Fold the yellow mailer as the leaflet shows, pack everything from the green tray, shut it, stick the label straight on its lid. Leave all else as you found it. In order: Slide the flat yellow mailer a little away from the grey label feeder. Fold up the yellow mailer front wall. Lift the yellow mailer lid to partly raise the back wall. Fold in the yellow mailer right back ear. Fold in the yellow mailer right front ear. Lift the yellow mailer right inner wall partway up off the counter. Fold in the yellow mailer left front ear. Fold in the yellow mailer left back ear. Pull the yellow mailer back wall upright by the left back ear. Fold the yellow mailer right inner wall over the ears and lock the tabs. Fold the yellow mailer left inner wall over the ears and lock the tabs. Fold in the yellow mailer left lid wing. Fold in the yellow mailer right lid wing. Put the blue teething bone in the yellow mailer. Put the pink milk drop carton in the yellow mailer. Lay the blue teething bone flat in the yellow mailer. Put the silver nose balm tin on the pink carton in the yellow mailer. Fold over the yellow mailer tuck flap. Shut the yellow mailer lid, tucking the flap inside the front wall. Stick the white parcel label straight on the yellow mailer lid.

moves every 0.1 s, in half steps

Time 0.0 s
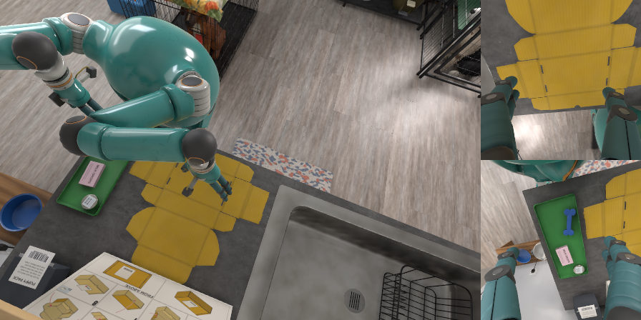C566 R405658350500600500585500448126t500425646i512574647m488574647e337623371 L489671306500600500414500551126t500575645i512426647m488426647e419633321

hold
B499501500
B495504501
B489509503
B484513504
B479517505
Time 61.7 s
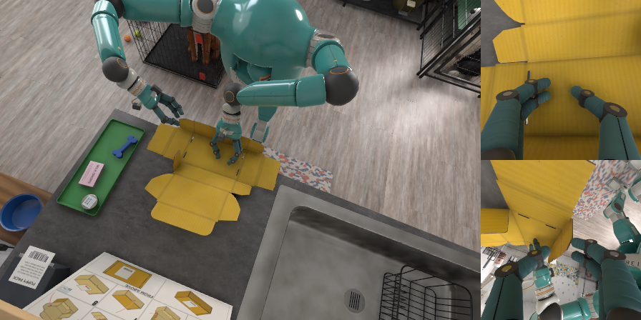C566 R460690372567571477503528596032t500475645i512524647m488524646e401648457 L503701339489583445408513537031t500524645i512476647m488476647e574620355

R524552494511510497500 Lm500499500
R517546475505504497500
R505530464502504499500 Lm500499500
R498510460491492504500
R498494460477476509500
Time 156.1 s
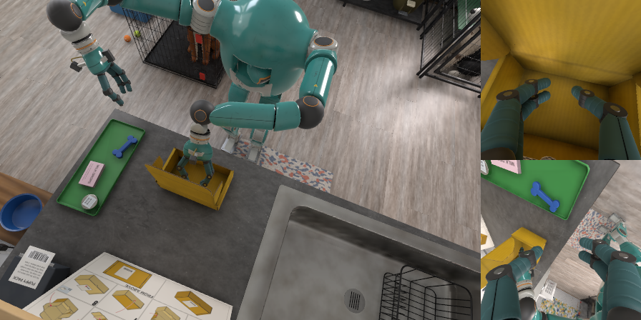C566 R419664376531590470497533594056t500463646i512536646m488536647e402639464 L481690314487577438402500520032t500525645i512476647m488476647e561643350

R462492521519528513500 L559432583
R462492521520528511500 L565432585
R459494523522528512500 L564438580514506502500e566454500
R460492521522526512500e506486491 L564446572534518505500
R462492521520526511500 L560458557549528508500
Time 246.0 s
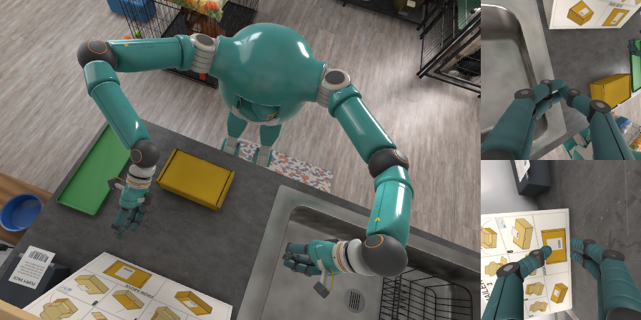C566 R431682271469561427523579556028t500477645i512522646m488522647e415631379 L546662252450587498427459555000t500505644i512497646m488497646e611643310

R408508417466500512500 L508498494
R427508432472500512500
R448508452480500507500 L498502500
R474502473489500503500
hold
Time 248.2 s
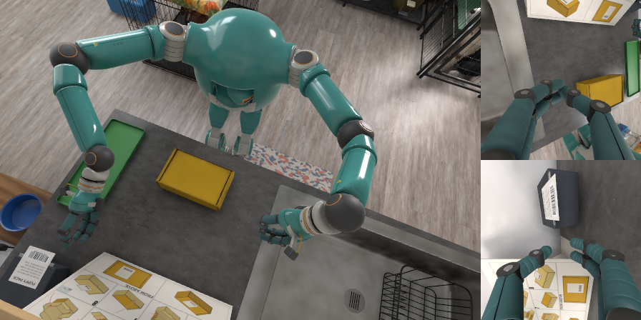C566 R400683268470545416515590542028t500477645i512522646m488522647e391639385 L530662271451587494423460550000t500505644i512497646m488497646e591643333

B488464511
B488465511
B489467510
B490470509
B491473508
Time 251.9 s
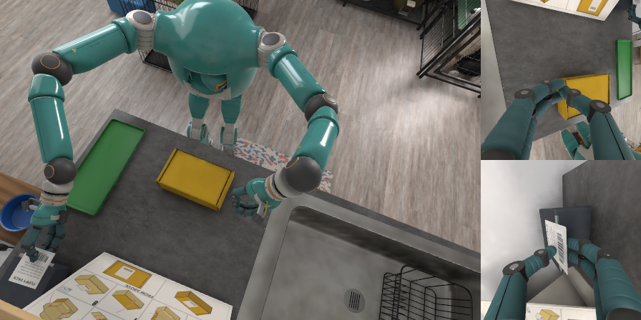C566 R378688259474544414513590542012t500485645i512515647m488514647e378645380 L513662286451587491421460546000t500505644i512497646m488497646e571643352

Rt500505500i500495500m500495500
Rt500505500i500495500m500495500
Rt500505500i500495500m500495500
Rt500505500i500495500m500495500
Rt500504500i500495500m500495500
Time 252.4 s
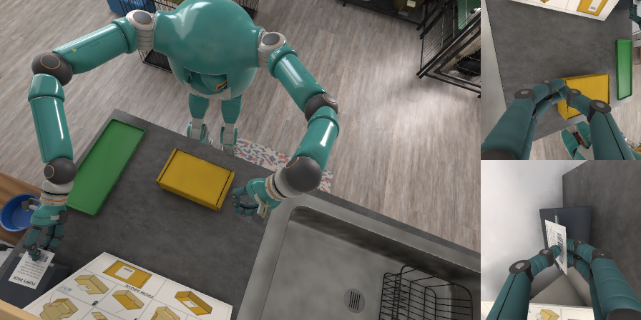C566 R378688259474544414513590542000t500492646i512508647m488508647e378645380 L513662286451587491421460546000t500505644i512497646m488497646e571643352

Rt500501500i500499500m500499500
R500500500t500508496i500495497m500494497
Rt500516491i500489494m500488494
Rt500521488i500485492m500485492
hold
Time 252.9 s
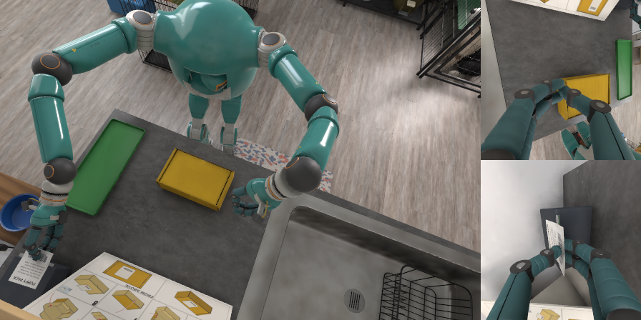C566 R378688258474543414513590542000t500493645i512506646m488506646e378645380 L513662286451587491421460546000t500505644i512497646m488497646e571643352

R501500504m500485493
R504500509
R506496518
R508490527i500487494
R510474540
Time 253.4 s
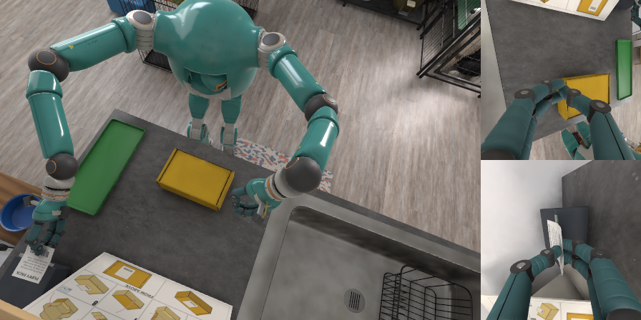C566 R379686263474544414513590542000t500494645i512506646m488506646e376644382 L513662286451587491421460546000t500505644i512497646m488497646e571643352

R513456547
R515444553
R516440558
R536452561e480464538
R570474565502502500500e495468521
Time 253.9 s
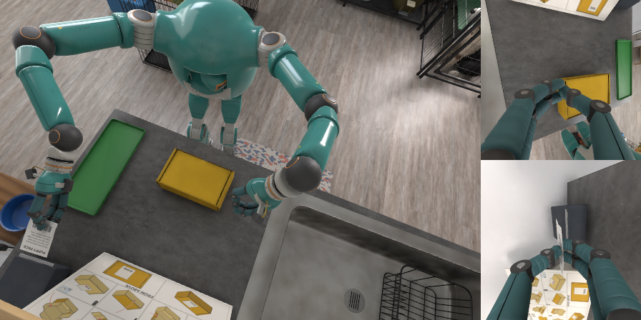C566 R386672278474543414513590541000t500494645i512506646m488506646e368635393 L513662286451587491421460546000t500505644i512497646m488497646e571643352

R594490567e505478505
R600496569500504500500e512484495
R600496569500504500500e519480488
R600494569500504500500
R602494569502504500500 L495500503
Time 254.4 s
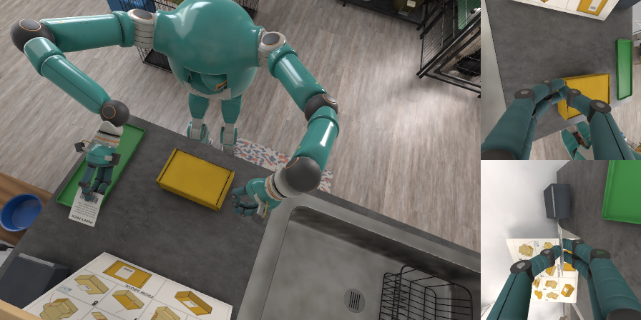C566 R413671297471543415514590541000t500494645i512506646m488506646e372630392 L513662286451587492421460546000t500505644i512497646m488497646e571643352

R602494569502504500500 L483500508
R600496569500504500500e555478462 L471502515
R600496569500504500500e566472461 L460502521
R600494569500504500500e574474459 L453502523
R600494569502504500500e583478459 L452504525
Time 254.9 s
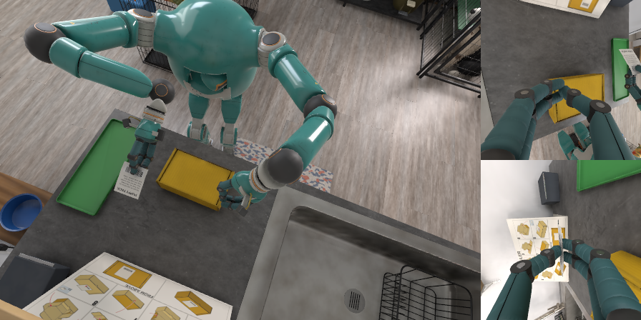C566 R441669316468543416515590541000t500494645i512506646m488506646e387624382 L504662291451587491421460546000t500505644i512497646m488497646e570643352

R599498566502504500500e595482460 L452504525
R604500562500504500500e609472468 L453502523
R607512544e625466478 L452502525
R608532515500502500500e632474484 L452504525
R594540495e614502484 L458502520
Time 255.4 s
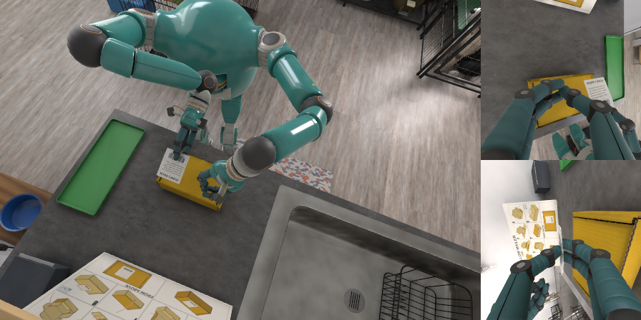C566 R469673327466543416516590540000t500494645i512506646m488506646e418617374 L491663298451587491421460546000t500505644i512497646m488497646e567643351

R573536490e580518485 L467502516
R544526490 L479502511
R518510494
R504502499
hold
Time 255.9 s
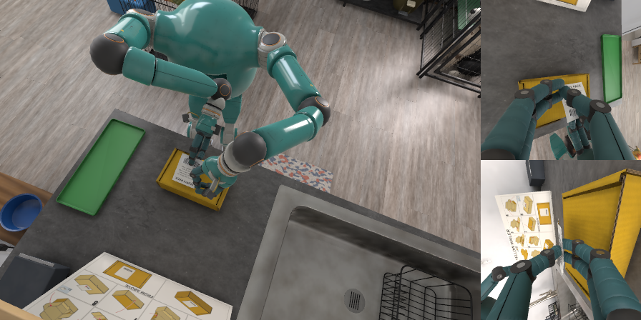C566 R478677325466543417516590540000t500494645i512506646m488506646e430620372 L487663300451587491421460546000t500505644i512497646m488497646e565643350

hold
hold
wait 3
R500506500 L488514507
R500512498 L473530516
R500520498 L461546525
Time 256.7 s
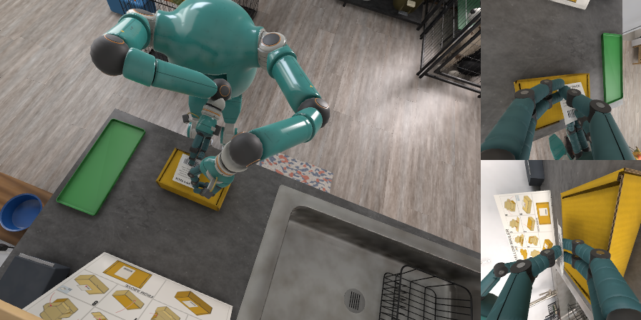C566 R478679325466544417516590540000t500494645i512506646m488506646e430621371 L484667301451587491421460546000t500505644i512497646m488497646e565645350

R500524498 L451554531
R500522498 L446560534
R500514498 L450558533
L470546521
R500502500 L490532508
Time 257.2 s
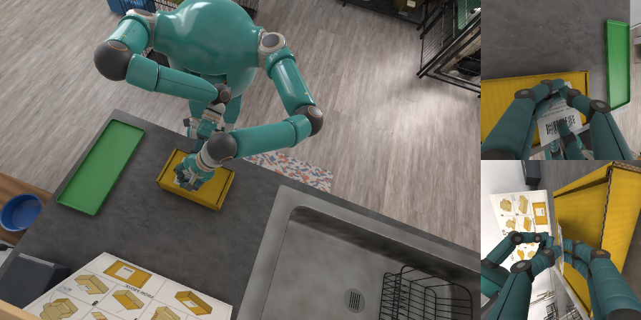C566 R478683324466544417516590540000t500494645i512506646m488506646e431623370 L472681309451587491420460546000t500505644i512497646m488497646e563652348

Rm500485492 L500526500
L500526498
L500526498
L503526497
R500500500500502500500 L503528497
